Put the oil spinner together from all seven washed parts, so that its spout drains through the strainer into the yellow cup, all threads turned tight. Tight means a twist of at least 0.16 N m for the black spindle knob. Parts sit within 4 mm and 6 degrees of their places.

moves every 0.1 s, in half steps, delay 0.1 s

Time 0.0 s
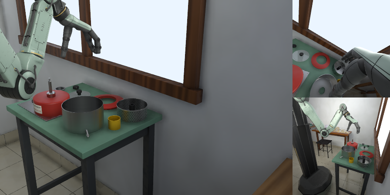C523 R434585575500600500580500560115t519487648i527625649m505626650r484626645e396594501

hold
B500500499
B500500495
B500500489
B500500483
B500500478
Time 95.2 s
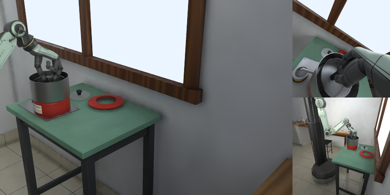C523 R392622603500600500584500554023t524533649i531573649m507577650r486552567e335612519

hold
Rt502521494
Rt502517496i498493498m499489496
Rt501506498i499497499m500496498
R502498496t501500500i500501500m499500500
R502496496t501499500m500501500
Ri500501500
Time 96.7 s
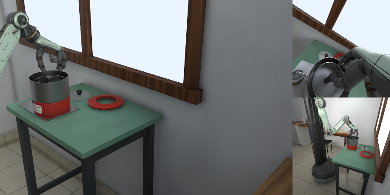C523 R397611602500600501582500557053t521520649i531593649m508592650r487550574e341610526

R611510502500472500500t499499500r500499503
R607536503502470499500r500499502
R594562503502468499500
R583576501502466499500
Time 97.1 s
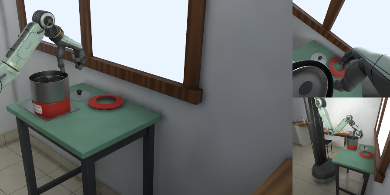C523 R420613604499600500568501573062t520515649i531597650m508597650r487549579e354606530

R576588501502468499500
R568594502502470499500
R561590502500474497500
R554582502500478497500
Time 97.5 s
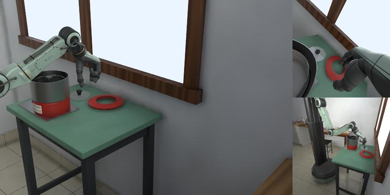C523 R438631605499600499548501588062t520516649i531597650m508597650r487548580e363604529

R543572501502482499500
R531564502502486499500
R518552501502490499500
R507542500
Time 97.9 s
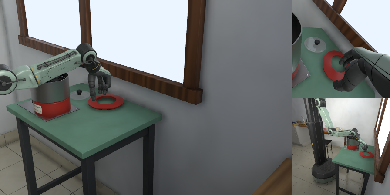C523 R448647605499600499535501594062t520516649i531597650m508597650r487548580e370600531

R500524500500498497500
hold
R498502501
hold
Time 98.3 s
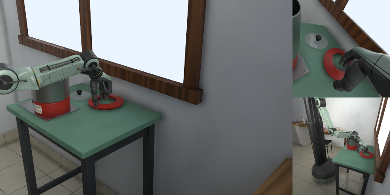C523 R449652605500600500532500595062t520516649i531597650m508597650r487548580e371600531

Rt500502500i500498500m500499500
R498504504t500505500i500495500m500495500
R498508507t500505500
R498510507t500504500i500494500m500495500
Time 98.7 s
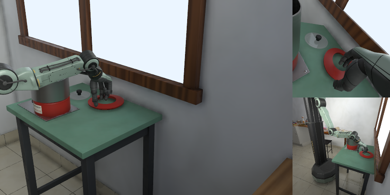C523 R449653606500600500532500595059t520517649i531595650m508596650r487548580e370600531

R498512504t500504500i500494500m500495500
R500516503i500494500m500495500
R500520500t500504500i500494500m500495500
R500520500t500504500i500494500m500495500
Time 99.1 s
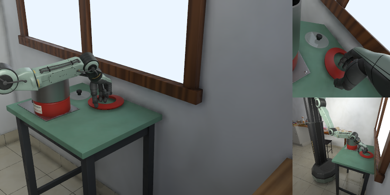C523 R448656607500600500532500595047t520522649i531587650m508589650r487548580e370600531

R500518500t500504500i500494500m501495500
R500512500t500504500i500494500m501495500
R500508500t500504500i500498499m500495500
Rt500499500m500495500
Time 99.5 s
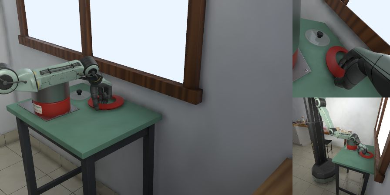C523 R448659607500600500532500595037t520526649i531581651m508583650r487548580e371600531

Rm500498500
Rt500507499i499494499m500498499r500500499
Rt501516497i499491499m499496498r500500497
Rt501522495i499489498m499493497r500500496
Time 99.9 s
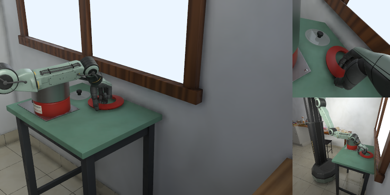C523 R448660607500600500532500595037t520525649i531580650m508580650r487548580e371600531

hold
Ri499489497m500492497r500500496
R500502500
Rr500500497
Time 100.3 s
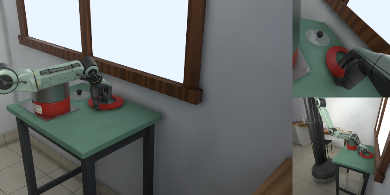C523 R448660607500600500532500595034t519527648i531580650m508580649r487548575e370600531

Rr500501497
hold
Rr500501497
R500500500
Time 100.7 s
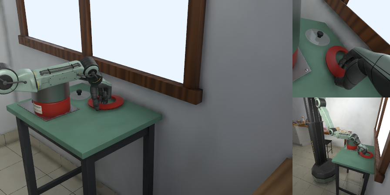C523 R448660607500600500532500595034t519527648i531579650m508580649r487549571e370600531

R500482500t502520495r500501497
R499458498
R495430494502502499500
R489410486503504500500t503520496r500502499
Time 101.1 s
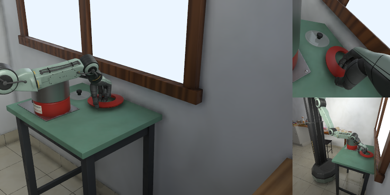C523 R448656607500600499532500595034t519527648i531579650m509580649r487550568e370600531

R480402470501506502500
R470402455498506501500
R460408442498508501500
R453412433501510502500
